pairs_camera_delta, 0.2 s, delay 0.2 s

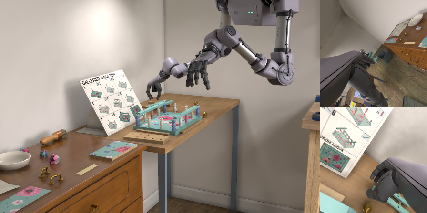R -33 -53 2428, 1 98 22, -88 -9 47, 29, tips 15 25 124, 22 69 125, 5 69 125, -11 40 66, -27 37 59. L 150 -82 1599, 3 99 -13, 66 8 75, 96, tips 15 12 123, 26 -105 124, 5 -106 125, -16 -106 122, -40 -102 103. Base. Camera 604, -1 -97 -23

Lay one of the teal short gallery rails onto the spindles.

R: position x=+6 y=-6 z=+100 rotation rx=-0.1 ry=+1.7 rz=+0.4 grip=+1 thumb thumb_x=+0 thumb_y=+0 thumb_z=+0 index index_x=+0 index_y=+0 index_z=+0 middle middle_x=+0 middle_y=+0 middle_z=+0 ring ring_x=+0 ring_y=+0 ring_z=+0 little little_x=+0 little_y=+0 little_z=-1 | L: position x=+0 y=+0 z=+0 rotation rx=-0.1 ry=+0.0 rz=+0.0 | base forward=+0 left=+0 turn_left=+0.0
